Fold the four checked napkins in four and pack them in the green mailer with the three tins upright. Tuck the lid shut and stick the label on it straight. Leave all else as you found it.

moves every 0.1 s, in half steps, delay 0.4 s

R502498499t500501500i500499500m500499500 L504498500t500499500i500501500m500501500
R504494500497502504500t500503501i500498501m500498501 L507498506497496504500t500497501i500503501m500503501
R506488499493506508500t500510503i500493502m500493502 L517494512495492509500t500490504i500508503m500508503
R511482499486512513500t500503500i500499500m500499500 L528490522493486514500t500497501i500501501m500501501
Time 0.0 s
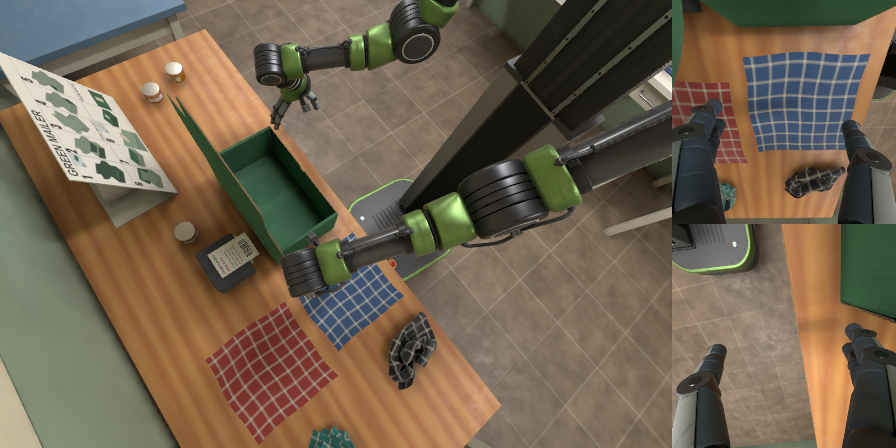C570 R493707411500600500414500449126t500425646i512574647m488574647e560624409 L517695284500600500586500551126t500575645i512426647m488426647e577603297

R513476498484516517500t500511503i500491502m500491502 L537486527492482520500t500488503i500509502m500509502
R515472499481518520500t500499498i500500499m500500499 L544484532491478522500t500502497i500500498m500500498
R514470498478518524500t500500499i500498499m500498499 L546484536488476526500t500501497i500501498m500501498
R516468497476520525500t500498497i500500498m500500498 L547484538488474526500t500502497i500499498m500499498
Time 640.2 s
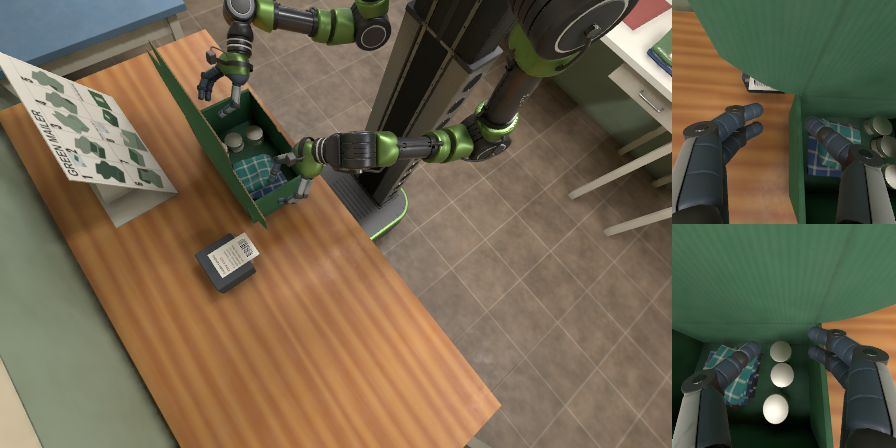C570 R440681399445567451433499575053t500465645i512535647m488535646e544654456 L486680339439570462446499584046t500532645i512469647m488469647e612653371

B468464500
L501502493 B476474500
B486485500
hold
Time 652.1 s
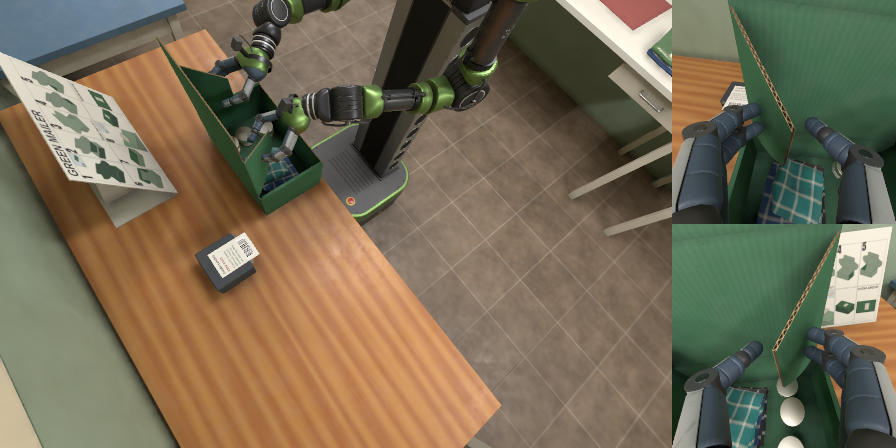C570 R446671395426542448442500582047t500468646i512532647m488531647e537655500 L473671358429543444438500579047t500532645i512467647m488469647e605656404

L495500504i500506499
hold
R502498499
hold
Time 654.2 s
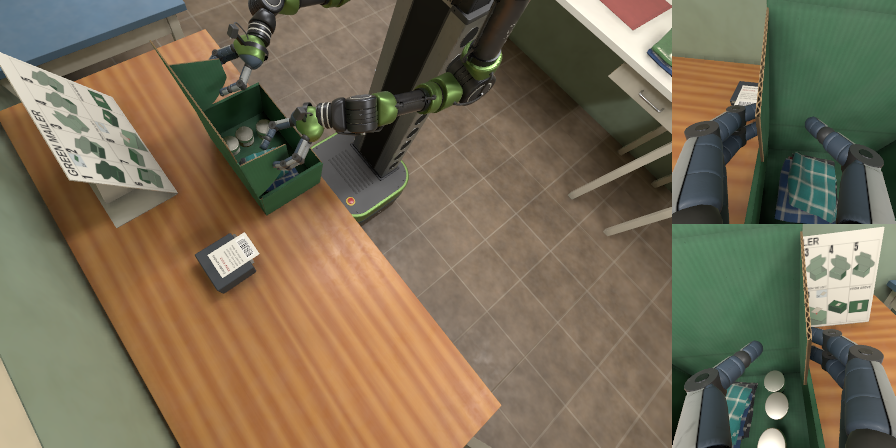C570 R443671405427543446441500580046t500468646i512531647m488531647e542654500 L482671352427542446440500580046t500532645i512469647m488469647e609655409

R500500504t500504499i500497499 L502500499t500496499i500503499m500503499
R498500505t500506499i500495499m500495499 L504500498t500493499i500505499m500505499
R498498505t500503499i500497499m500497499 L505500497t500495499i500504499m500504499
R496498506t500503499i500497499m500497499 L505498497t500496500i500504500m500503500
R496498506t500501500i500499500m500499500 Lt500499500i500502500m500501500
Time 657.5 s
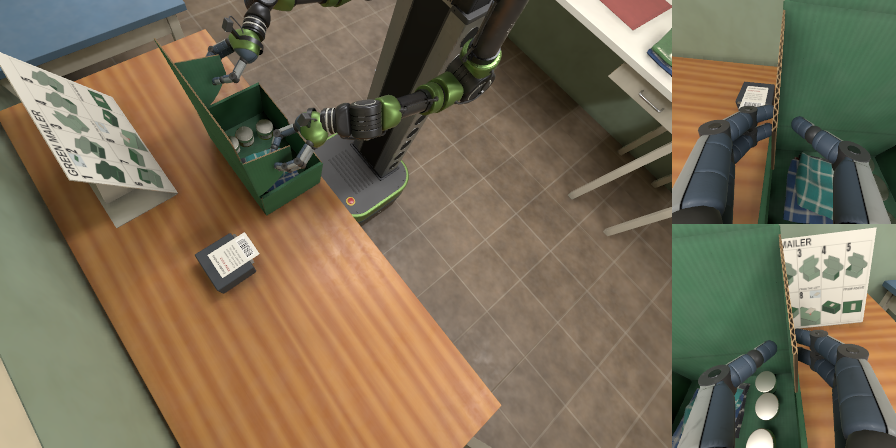C570 R440671409427543446441500580015t500484643i512516645m488516646e543654499 L484671349427542446440500580016t500516643i512483646m488483646e609655410

R511510508t500502500i500497499 L511510508499500503500t500498500i500503499m500503499
R513514509t500502500m500498499 L511514510t500498500m500502500
R513514509498500501500 L513514509i500503500m500502500
R511516508i500498500m500498500 L511514508498500501500t500498500m500502500
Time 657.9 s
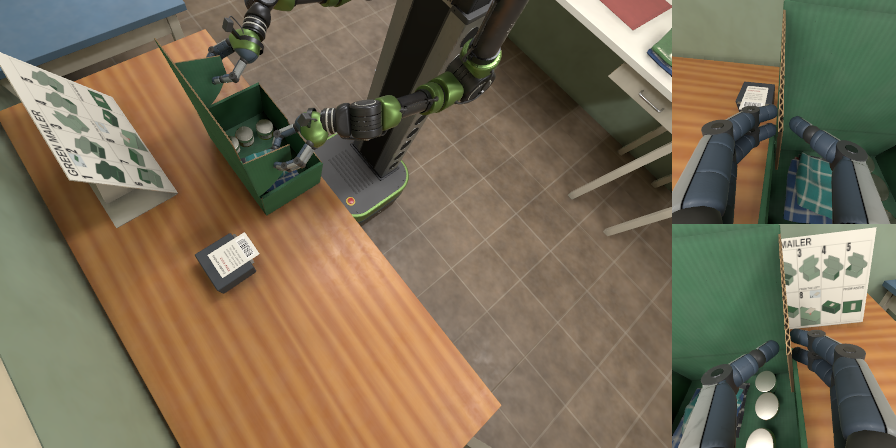C570 R440671409427542446441500580010t500487643i512514646m488514646e544654499 L485672349427542446440500580012t500514643i512485646m488485645e609654410

R510518506498500501500t500501500i500498500 L510516506498500501500i500503500
R510520506499500503500t500501500i500498500 L510520506499500503500t500498500m500502500
R509520505t500502500i500498500m500498500 L510522506499500503500i500503500m500502500
R509518505499500503500i500498500 L507520506t500498500m500502500
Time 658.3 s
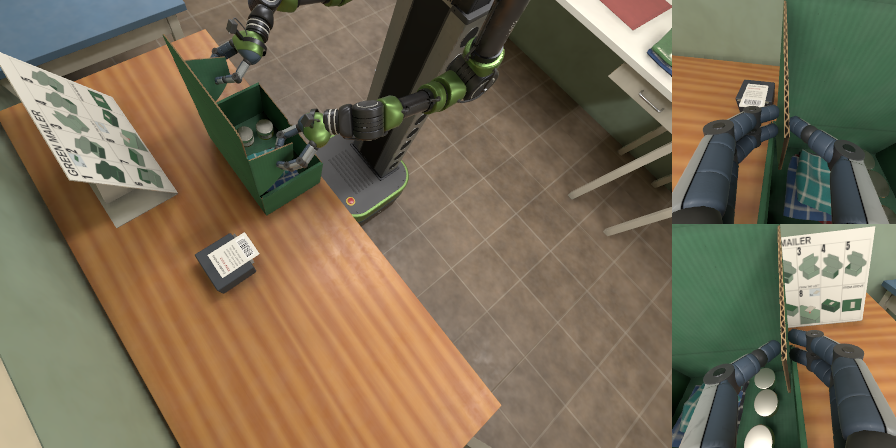C570 R442674411427541446441500580007t500489643i512512645m488512645e546654501 L486674351427541446440500580008t500512643i512487645m488487645e612654412

R506516504i500497500m500498500 L506518504498500501500i500503499m500502500
R504514505t500501500m500498500 L504512505498500501500t500498500i500503499m500502500
R504508503498500501500t500502500 Li500503499m500502500
Ri500497499m500498500 Li500503499
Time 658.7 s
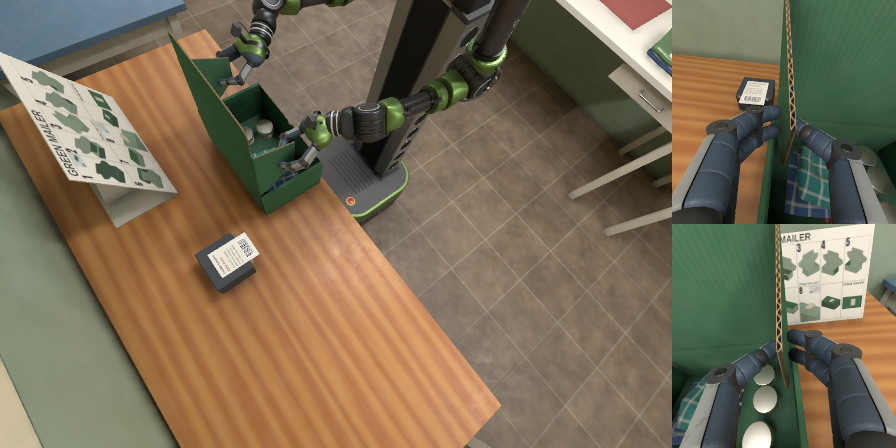C570 R443677411426540446441500580004t500490643i512511645m488511645e547653501 L488677352426540445440500580004t500510643i512489646m488489645e613653413

Lt500498499m500502499
Rt500502499i500497499m500497499 Li500503499
hold
Ri500497499 L500500500m500502500
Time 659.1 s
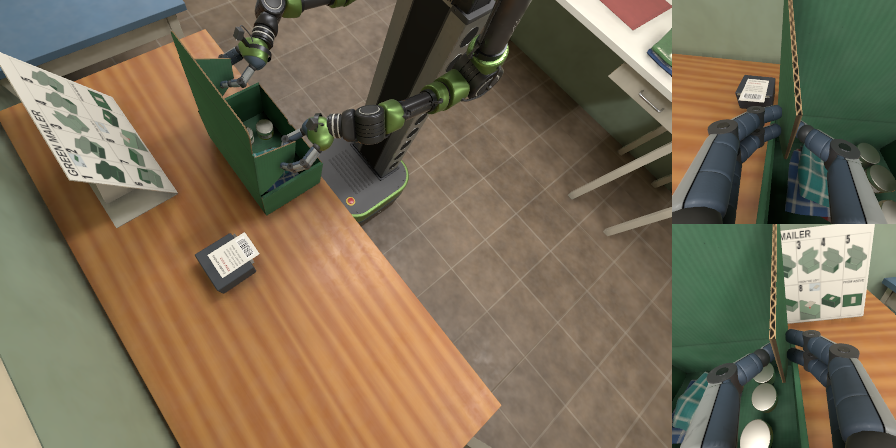C570 R444679412426539445441500581001t500491643i512510646m488509645e548653502 L488679352426539445440500580001t500509644i512490645m488491645e614653413

hold
L500502500
R500504500499500503500 L501506502499500503500
R503510501 L503510501497500504500
R503514501497500504500 L503514501495500504500
R503516501495500504500 L503516501496500506500
R501518502496498506500 L503518501
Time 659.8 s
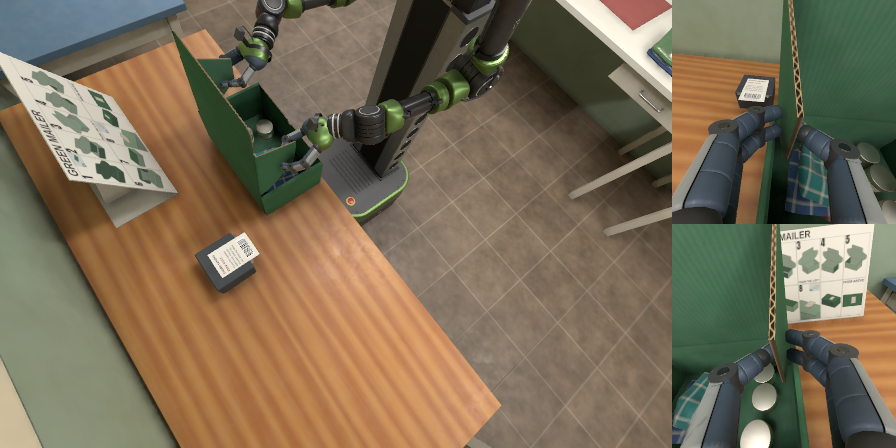C570 R444679412426539445441500581000t500492643i512509646m488509645e548653502 L488679352426539445440500580000t500508643i512490645m488491646e614653413

R501520502496500506500 L500520500498500505500
R500520500496500506500 L500520500495500504500m500502499
R499520498 L497520499495500504500
R498520496497500504500 L497520499495500504500
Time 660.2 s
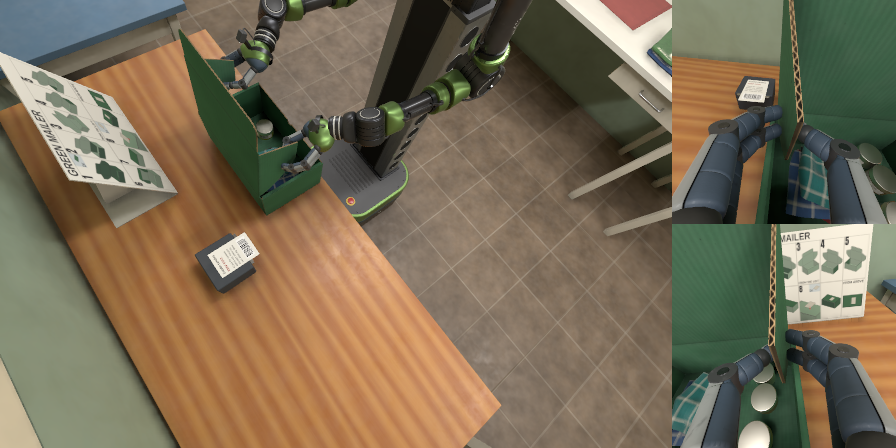C570 R444681412425536445441500580000t500492643i512509645m488509645e549653502 L489681353425536444440500580000t500508643i512491645m488491646e615653413

R496520497495500504500 L496520497495500504500
R496520497495500504500 L496520497498500505500
R496520497495500504500 L496520497498500505500
R496522497496500506500 L496522497496500506500
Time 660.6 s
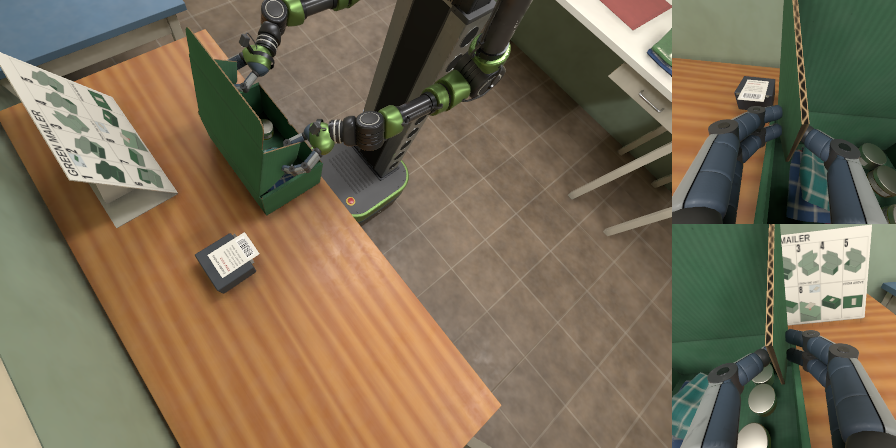C570 R444684412424532444441500581000t500492643i512509645m488509645e549652502 L489684352424532443440500580000t500509643i512491645m488492645e615653413

R494522496 L496524495
R494524496496500506500 L494526496495500504500i500503500
R493522494 L494522496495500504500
R494522496495500504500 L494520496495500504500
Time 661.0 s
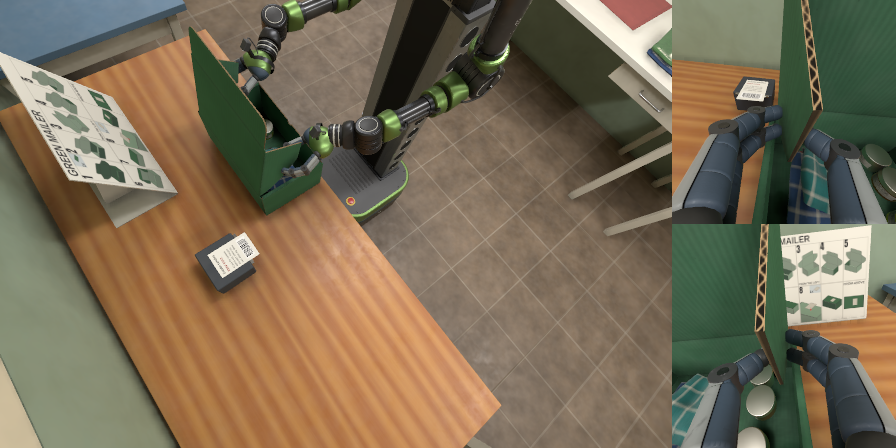C570 R444687412423529443441500581000t500491643i512509645m488509645e548653502 L488687352423529443440500580000t500509643i512491645m488492645e614653413

R496516495 L496516497497500504500i500503499
L496510497
hold
hold
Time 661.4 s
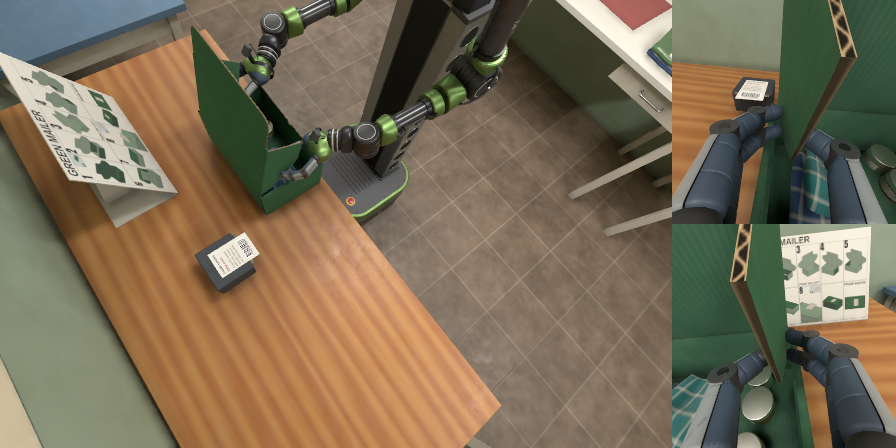C570 R443691412422525443441500581000t500491643i512509645m488509645e547653501 L488691352423525442440500580000t500509643i512491646m488492645e613653412

hold
Rt500503499i500496499m500497499 L498500501t500497499i500504498m500502499
R501500497t500504499 Li500503499
R500500496t500501500i500499500m500499500 L496500502t500499500i500501500m500501500
Rt500499500i500501500m500501500 L496500502t500501500i500499500m500499500
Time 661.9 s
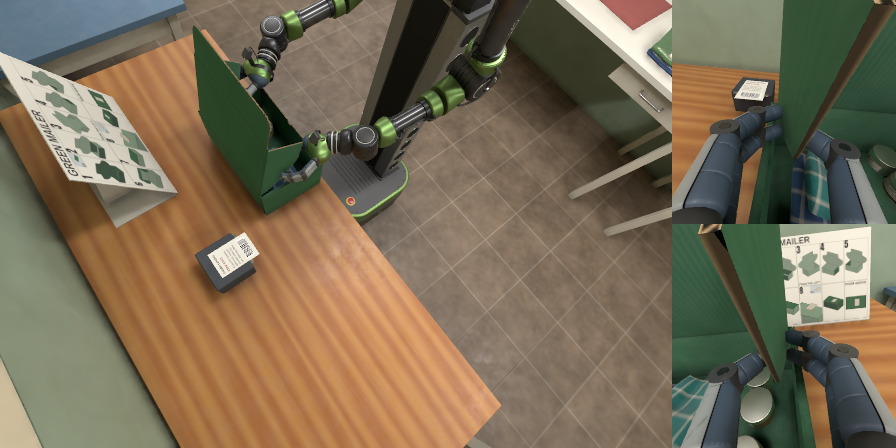C570 R443692411422524443441500581000t500492643i512509645m488508645e546653501 L487692351422524442440500580000t500509643i512491646m488492645e612654412

R501494497502498499500 L498494501i500499500
R502484499504498498500 L499484503503500496500t500501500m500499500
R503468501505500496500 L502468504505502496500
R504454503506500493500 L504454505506502493500
R506440504506500490500 L504442505506500490500
R506432504508500489500 L504432505508500489500
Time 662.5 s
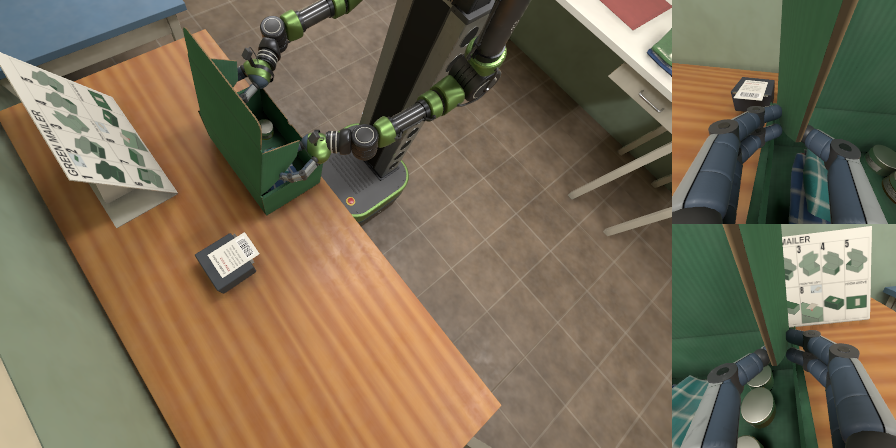C570 R443692411422525442440500580002t500491643i512511646m488509645e546653501 L487692351422525442440500580002t500509643i512489646m488491645e612654412

R506428504509500487500 L504426505509500487500
R504426505509500487500 L506426504509500487500
R504428505509500487500 L506428504509500487500
R504434505510500489500 L506434504510498489500
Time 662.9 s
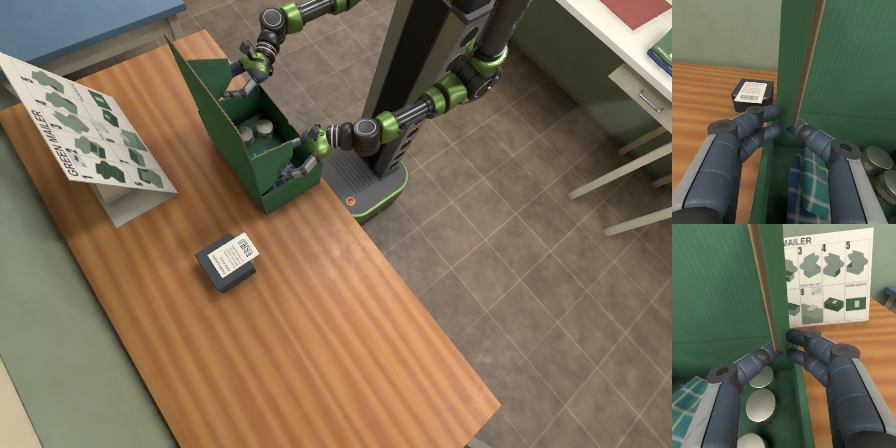C570 R443684411423530443440500580003t500491643i512511646m488510645e548653502 L487684352423530443441500580003t500510644i512489646m488490645e614653413

R504444505508500489500 L505444502508500489500
R504456503506500493500 L505456502506500493500
R504472503 L503472501
hold
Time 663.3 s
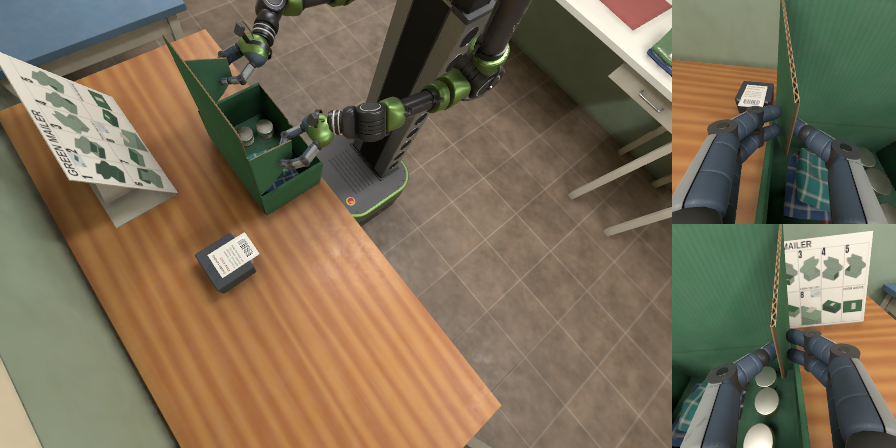C570 R444673412426539445440500580003t500491643i512511646m488510645e548653502 L488673353426539445441500581003t500510644i512489646m488490645e614653413

L501494502502500499500
R503498501500500500500
hold
hold
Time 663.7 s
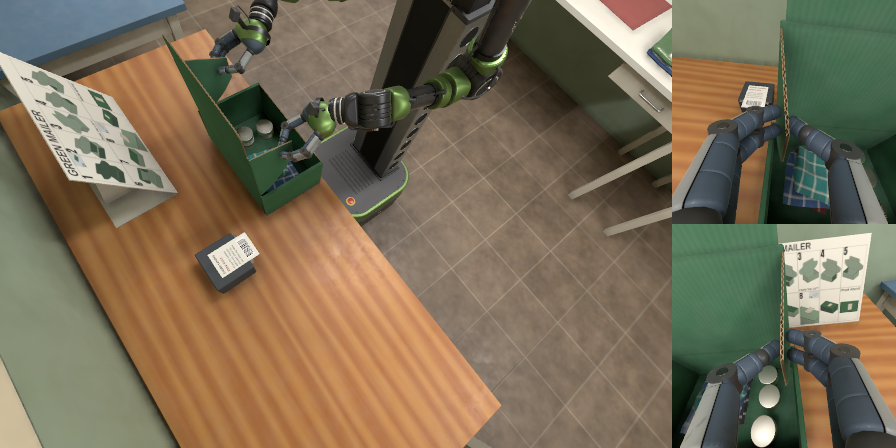C570 R445666412428544446440500580003t500491643i512511646m488510645e547653501 L489666353428543446441500580003t500510644i512489646m488490645e613653412

R494494496 L495494494
R487490491 L488490488
R477484484i500499499 L479486483
R474484482 L475484481
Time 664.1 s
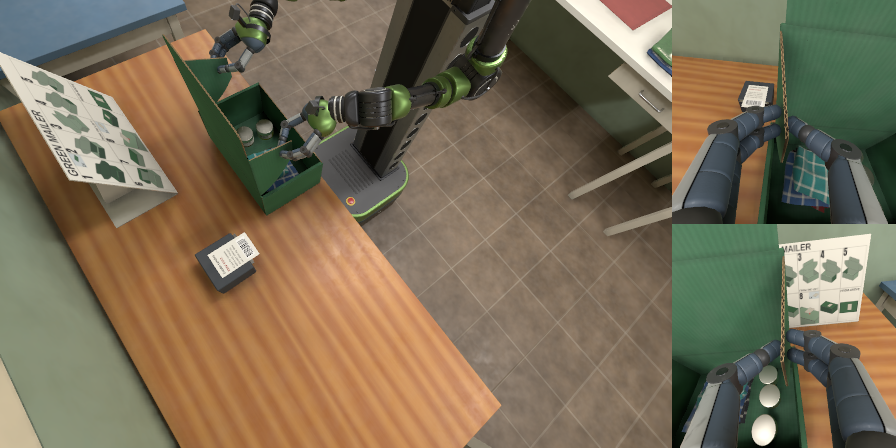C570 R445666412428544446440500580003t500491643i512511646m488510645e547653501 L489666353428544447441500580003t500510644i512489646m488490645e613653412

R474484482 L475484481
R480486485 L482486484
R487488491 L489490490
hold
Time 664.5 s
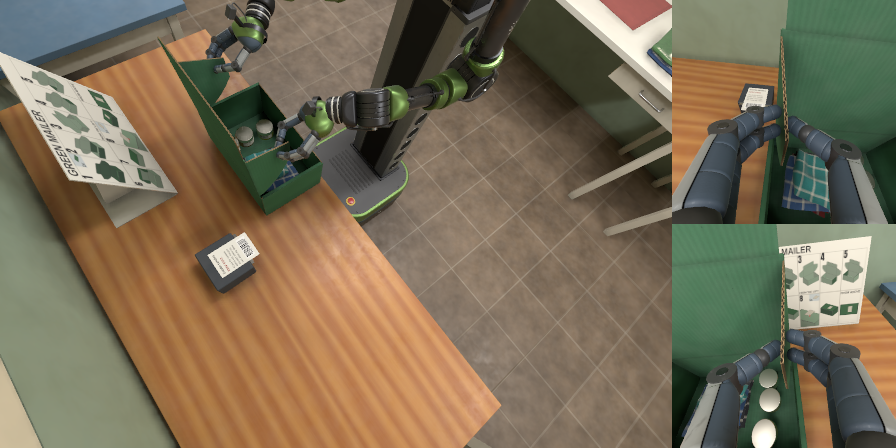C570 R442664410428544446440500580002t500491643i512510645m488510645e543654499 L486664351428544447441500580003t500510644i512489646m488490645e609655410

Ri500500501
R503498501 L501498502
hold
Ri500499500 L501498502
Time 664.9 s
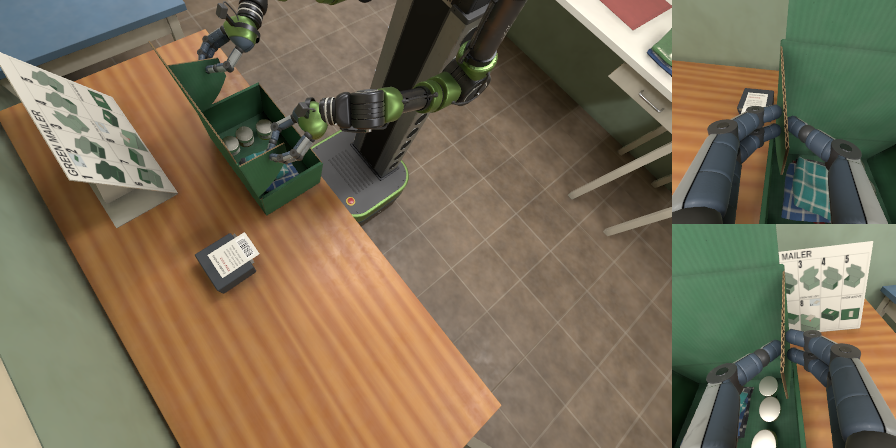C570 R439662408428544446440500580002t500491643i512510645m488510645e540655497 L483662348428544447441500580003t500510644i512489646m488490645e606655408

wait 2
Ri500499499
L501498502
hold
Lm500501500
hold
Li500501500
Rm500499500 Lm500501499
R500498500 L500498500
R496500497 L497498499m500501499 B498500500
R493500494 L493498494 B495500500
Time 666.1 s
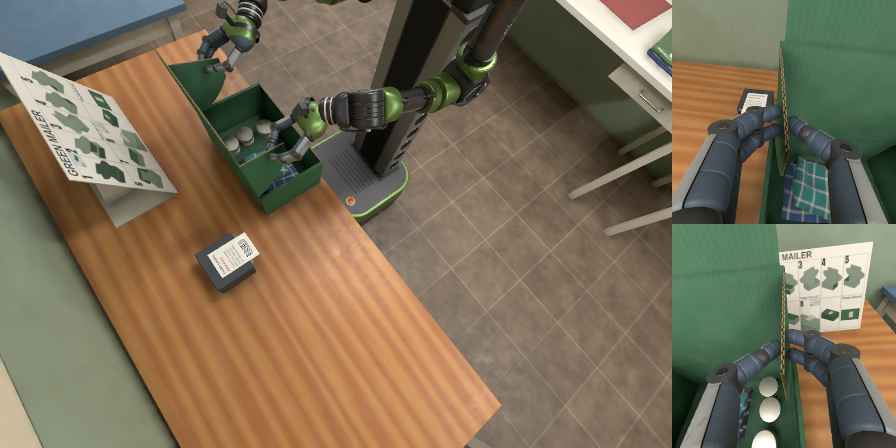C570 R439662408428544446440500580002t500491643i512510646m488510645e540655497 L483662348428544447441500580003t500510644i512489646m488490645e606655408

R489498492 L489498492 B492499500
R488498488 L488498488m500501500 B490499500
R482498484m500499499 L482498486i500501499 B488499500
R478498482 L478498482 B487500500
R475498479 L475498479 B486500500
R474498477 L473498475 B485499500
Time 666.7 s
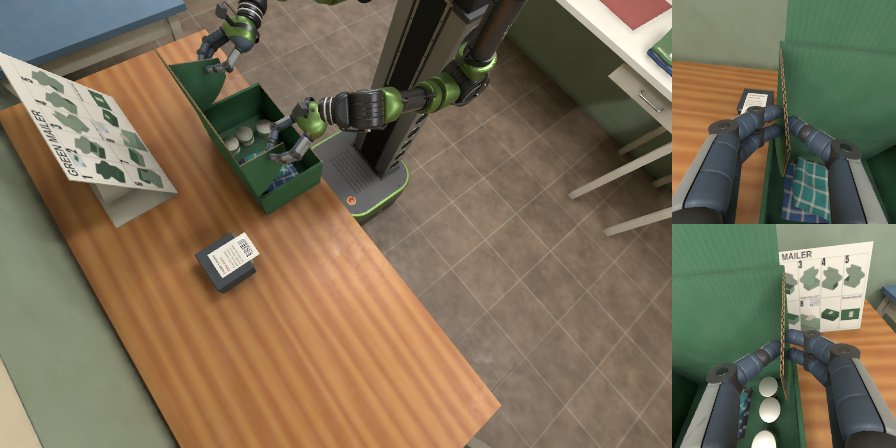C570 R439662408428544446440500580002t500491643i512510645m488510646e540656498 L483662349428544447441500580003t500510644i512489646m488491645e606656409

R473498475 L473498475 B484499500
R473498475 L471498476 B484499500
R474498477 L472498478 B485499500
R474498477 L474498477 B486499500
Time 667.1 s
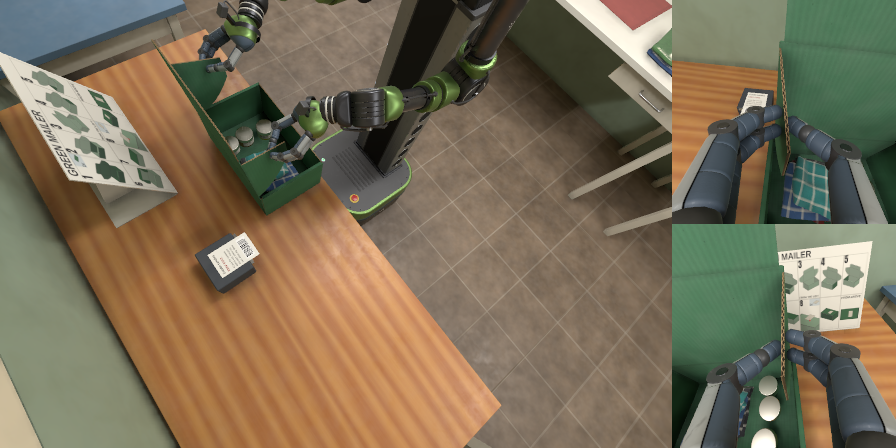C570 R439662408428544446440500580002t500491643i512510645m488509645e540657498 L483662349428544447441500580003t500510644i512490646m488491645e605657410

R475498479m500499500 L475498479 B487500500
R477498480 L478498482 B488500500
R482498484 L482500484 B490499500
R486500489 L488500488i500500501m500500501 B493499500
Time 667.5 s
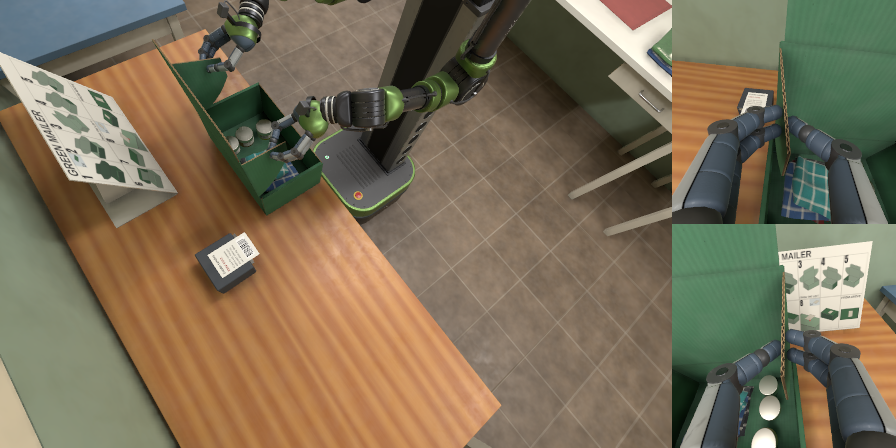C570 R439662408428544446440500580002t500491643i512510645m488509645e539657499 L483662349428544447441500580003t500510644i512490645m488491645e605657410

R490500494 L490498494m500500501 B495500500
R494500496 L494500496
Lm500500499
hold
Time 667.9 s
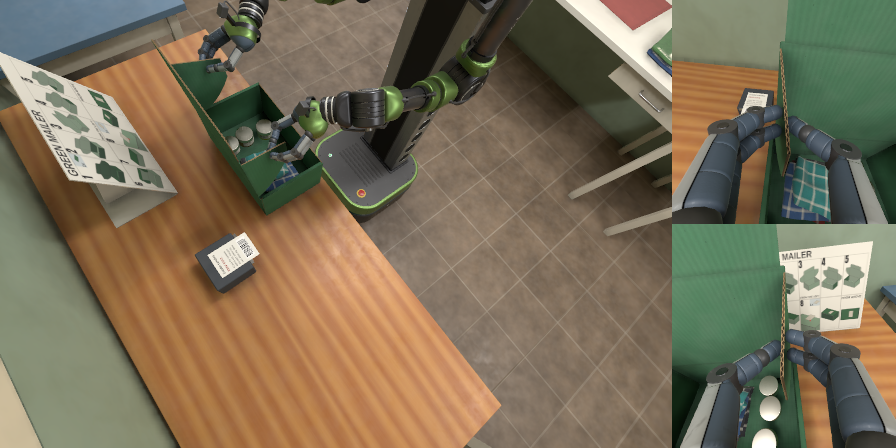C570 R439662408428544446440500580002t500491643i512510645m488509645e539657499 L483662349428544447441500580003t500510644i512490645m488491645e604657411

hold
hold
Rt500497502i500503501m500503501 Lt500503502i500499500m500498502
R502498504t500499501i500500501m500501501 Lt500501501i500502499m500499501
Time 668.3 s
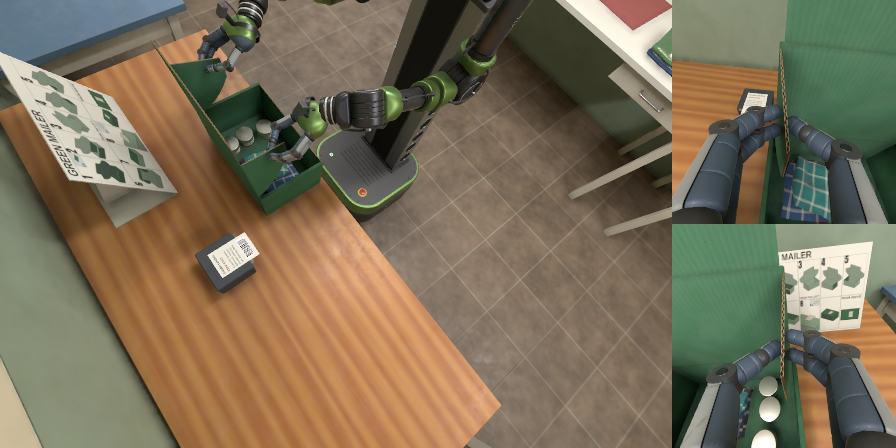C570 R439662408428544446440500580002t500491643i512510645m488509645e538657499 L483662349428544447441500580003t500510644i512489647m488490646e604657410

Rt500503499i500497499m500497499 L502498504t500498499i500505498m500502499
R502498504m500496499 Lt500495498i500506498
R502498504t500506497i500494498m500494498 Lt500493497i500508497m500505498
Rt500505497i500495498 L502498504498500501500m500505498
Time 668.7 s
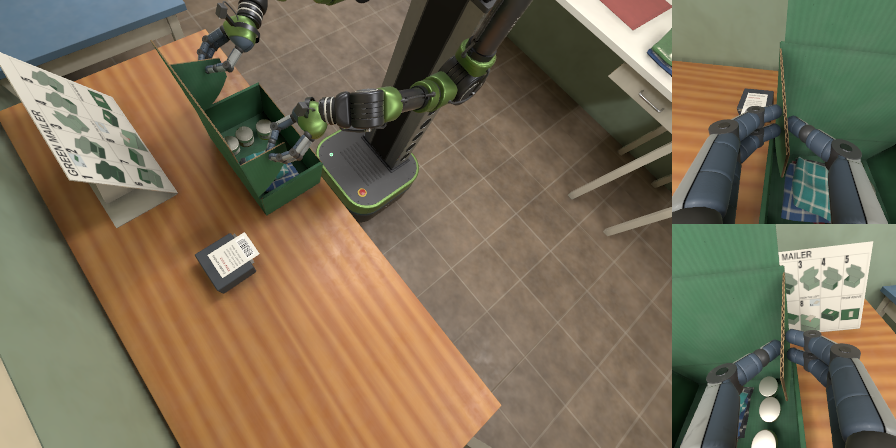C570 R439662408428544446440500580005t500489645i512511646m488511646e538657499 L483662349428544447441500580006t500512645i512489647m488489646e604657410

R502496504t500505498 Lm500504499
Rt500506498i500495498m500495498 Lt500494498i500508497m500504499
hold
hold
hold
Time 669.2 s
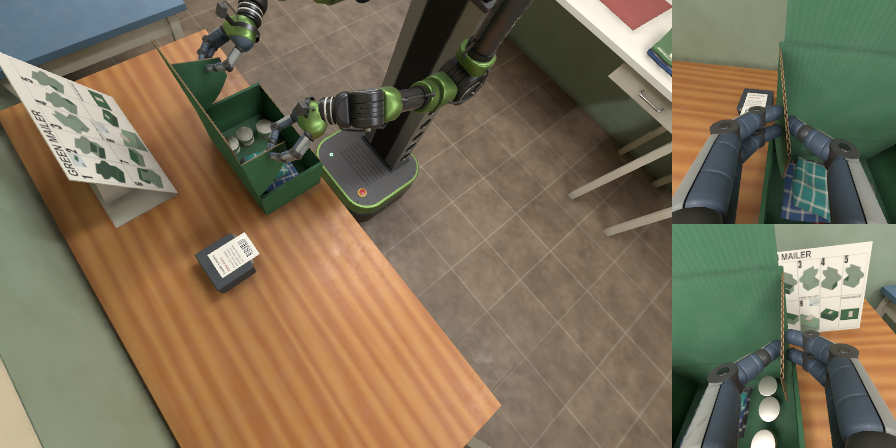C570 R439662408428544446440500580000t500492643i512509645m488508645e539657499 L483662349428544447440500580000t500508643i512491646m488492645e604657411

Lm500505498
hold
Rm500494498
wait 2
R507500506498500501500 L507500506499500503500
R513502509497500504500 L513504509497500504500
R518506514494500507500 L520508515494500507500
R521508517493500508500 L524510518493500508500
R523510516494500510500 L525512519494500510500
R523512516494500510500 L525514519494500510500
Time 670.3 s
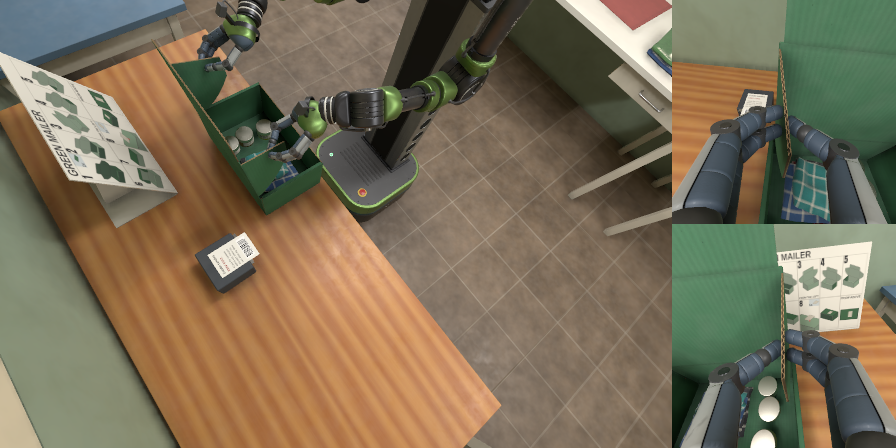C570 R439662409428543446440500580000t500492643i512509645m488508645e540657500 L483662349427543446440500580000t500508644i512491646m488492645e605657411

R523512516494500510500 L524514518494500510500
R521514517493500508500 L523514516493500508500
R521514517493500508500 L521516517494500507500
R520516515493500508500 L521516517494500507500
